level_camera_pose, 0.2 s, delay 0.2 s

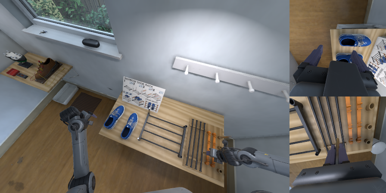R 479 827 -57, 0 100 0, 93 0 -36, 13. L -407 721 151, 0 100 0, 52 0 85, 94. Base. Camera 1791, 0 89 45, 100 0 0
R620707236500600500593500464013 L398680288500600500552500585094 B500500500

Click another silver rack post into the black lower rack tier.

R594707231500600500594500465000
